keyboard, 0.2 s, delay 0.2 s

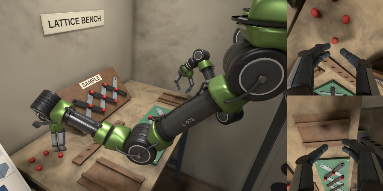R 274 517 1072, 1 100 0, 89 -1 -45, 35, tips 0 -26 145, 12 25 146, -12 26 147. L -309 569 597, 5 100 -8, -21 9 98, 24, tips 0 21 145, 12 -20 146, -12 -20 146. Base. Camera 613, 2 47 88, 100 -5 0

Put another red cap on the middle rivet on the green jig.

-
